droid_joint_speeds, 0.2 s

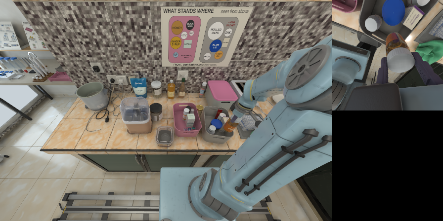R joints 30 6 1 127 -15 54 -78, 360 -165 1094, -1 0 -100, 58 -82 0, 48. Torso joints 572. Base. Head 0 49. Camera 17 185 1557, 66 0 -75, 0 -100 0

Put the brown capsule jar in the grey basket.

[-0.01, 0.22, -0.01, 0.19, 0.13, -0.49, 0.16, 0.46, 0.000, 0.000, 0.000, 0.00, 0.00, 0.00]
